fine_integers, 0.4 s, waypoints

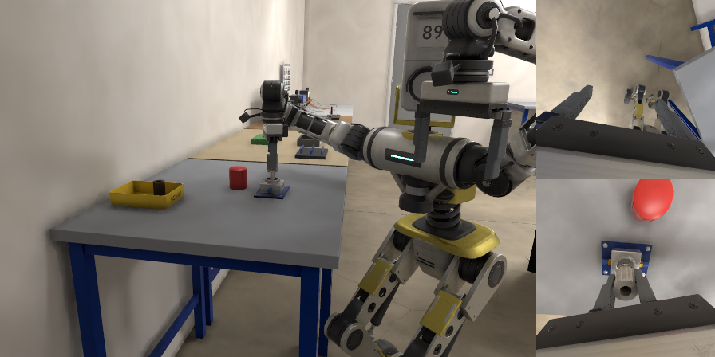R 319 -308 97, 0 0 -100, -46 -89 0, 31. L 401 323 229, 0 0 -100, 0 -100 0, 110. Base. Camera 970 675 365, -52 -81 -26, -84 54 0
31919,-30782,9725,-30515,7442,41,3150,40086,32282,22904,31404,-2,3,11000,0,0,0

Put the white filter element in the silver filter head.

31973,-30877,6377,-30512,7458,-2,2357,40096,32270,22897,31408,-1,1,11000,2,8,2
